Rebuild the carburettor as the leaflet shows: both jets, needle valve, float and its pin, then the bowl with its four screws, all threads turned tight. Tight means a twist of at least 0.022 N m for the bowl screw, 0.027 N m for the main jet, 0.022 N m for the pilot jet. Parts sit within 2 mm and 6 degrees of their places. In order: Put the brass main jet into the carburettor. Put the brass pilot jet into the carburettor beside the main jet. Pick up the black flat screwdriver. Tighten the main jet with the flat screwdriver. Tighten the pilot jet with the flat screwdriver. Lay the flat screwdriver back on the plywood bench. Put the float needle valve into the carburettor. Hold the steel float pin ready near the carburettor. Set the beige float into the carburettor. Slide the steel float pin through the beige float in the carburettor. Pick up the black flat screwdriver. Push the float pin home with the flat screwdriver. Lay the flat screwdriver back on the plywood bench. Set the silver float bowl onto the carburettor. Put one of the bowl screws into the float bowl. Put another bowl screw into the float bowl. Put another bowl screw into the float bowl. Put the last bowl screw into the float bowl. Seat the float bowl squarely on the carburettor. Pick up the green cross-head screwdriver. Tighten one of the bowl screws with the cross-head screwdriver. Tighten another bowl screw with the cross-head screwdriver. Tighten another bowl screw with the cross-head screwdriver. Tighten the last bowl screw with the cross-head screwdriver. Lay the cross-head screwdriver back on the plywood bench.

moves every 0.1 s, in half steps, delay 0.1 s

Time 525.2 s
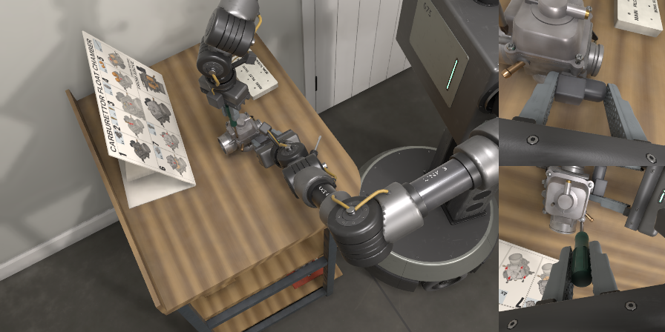C560 R457753430500600500581500442018e489671482 L474791437460558571587500549050e523719336

R502506500
R502510500
R502512500
R500508500
hold
hold
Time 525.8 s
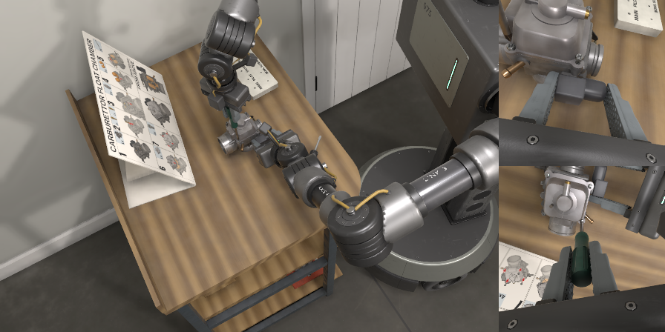C560 R458755430500600500581500442018e489672483 L474791437460558571587500549050e523719336

R500502500
R500504500
R500506500
R500504500
R502504500
